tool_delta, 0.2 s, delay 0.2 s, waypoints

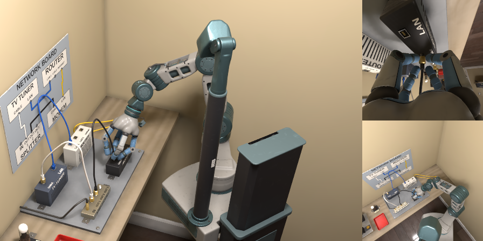R -166 1216 1363, -36 82 -45, 20 -40 -89, 28, tips 0 -23 157, 23 0 158, 0 23 158, -23 0 158. Base. Camera 1312, 4 61 79, 100 -7 0

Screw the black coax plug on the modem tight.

R499497503457540418501t500500499i499500500m500500500r500500500 B500500500
